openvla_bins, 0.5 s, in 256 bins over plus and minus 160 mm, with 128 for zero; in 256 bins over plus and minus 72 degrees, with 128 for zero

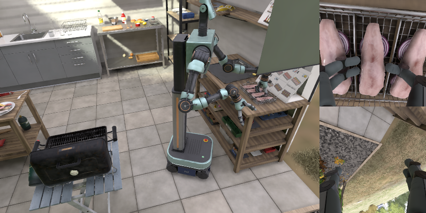R 609 67 1405, 60 73 33, 66 -68 33, 126, tips 0 -75 146, 12 74 147, -12 74 147. L 923 -110 1866, 6 81 58, 24 55 -80, 47, tips 0 33 130, 12 -31 130, -12 -32 131. Base. Camera 1870, -6 -81 -58

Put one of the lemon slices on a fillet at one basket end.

128 128 128 128 128 128 255 128 128 128 128 128 128 128 128 128 124 87 110 128 131 130 98 128 128 128 128 128 128 128 128 128 128 128 128
